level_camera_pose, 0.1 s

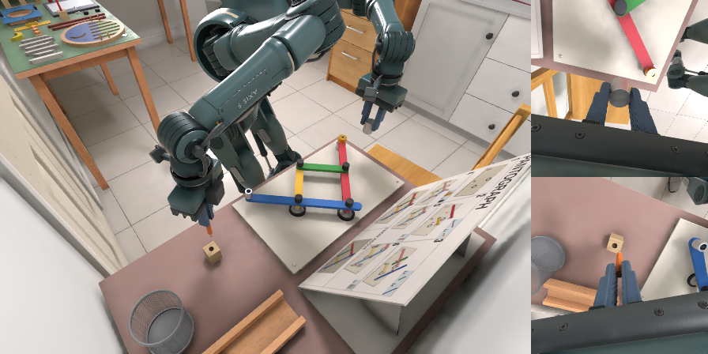R -122 492 330, 0 100 0, 33 0 94, 8. L 284 497 640, -1 100 0, -64 -1 77, 26. Base. Camera 634, 0 75 67, 100 0 0
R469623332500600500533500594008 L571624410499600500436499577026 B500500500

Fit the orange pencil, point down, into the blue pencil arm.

R475620341500600500525500597005 L575624409500600500436500577000
